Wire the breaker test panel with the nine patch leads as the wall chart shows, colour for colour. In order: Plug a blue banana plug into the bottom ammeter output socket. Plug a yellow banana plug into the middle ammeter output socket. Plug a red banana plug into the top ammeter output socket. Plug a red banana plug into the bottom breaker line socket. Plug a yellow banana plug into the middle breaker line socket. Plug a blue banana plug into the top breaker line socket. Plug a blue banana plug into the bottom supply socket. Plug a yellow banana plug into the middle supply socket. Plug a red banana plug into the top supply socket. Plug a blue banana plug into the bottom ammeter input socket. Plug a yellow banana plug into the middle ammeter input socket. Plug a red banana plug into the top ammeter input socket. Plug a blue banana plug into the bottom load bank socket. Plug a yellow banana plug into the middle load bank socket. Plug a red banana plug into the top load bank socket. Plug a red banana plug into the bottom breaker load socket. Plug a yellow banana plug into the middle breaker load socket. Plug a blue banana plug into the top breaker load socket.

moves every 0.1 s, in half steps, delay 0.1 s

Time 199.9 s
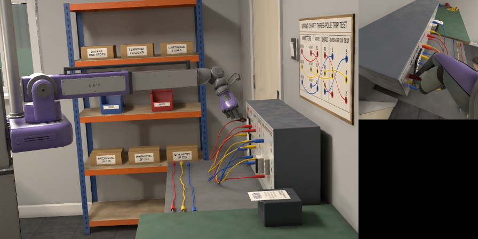C511 R566598775546587514498517402000t515538621i516559622m507533570r492529564l483530557e516551786

Rt499500500i500499500r500500501l501500500
Rt500499500i500501500r500500501l500500501
Rr500500499l500500501
Rt501500500r500500499l500501500
Rt501499500i500501500l500500499
Rt500495500i499504501m500500501r500500501l500500501
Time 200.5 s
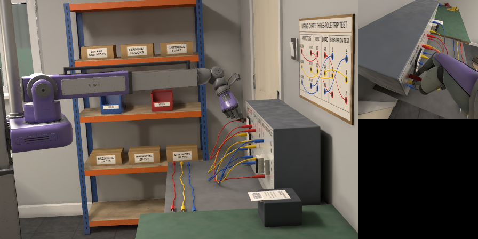C511 R566598775546587514498517402000t515535622i516562622m507533570r492529564l482531557e516551786

Rt501490500i499508501m500502505r499501507l500500506
Rt500493500m500501510r499501506l501500507
Ri500502500m499502512l500501509
Rr500501503l500501505
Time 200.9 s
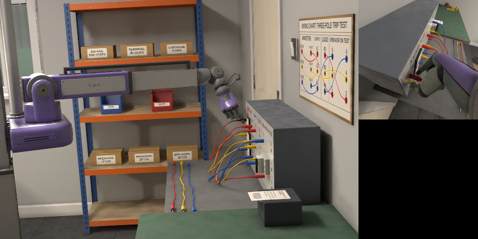C511 R566598775546587514498517402009t515527622i515569623m507534580r492530571l482530564e516551786

Ri500499500m500501503r500501503l500502505
R495490497m500501503r500501503
R487478498m500501503r500501503
R469468499m500501503r500501503l500501502
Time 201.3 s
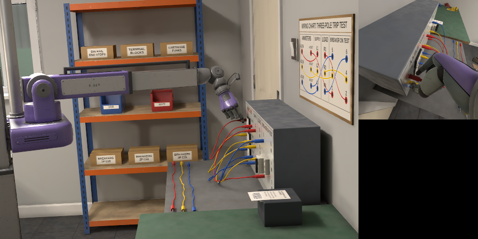C511 R565596775546587514498517402010t515527622i515568623m506536585r492531575l482532568e515549786

R451466499
R428472496
R411480497l501500502
R400488499
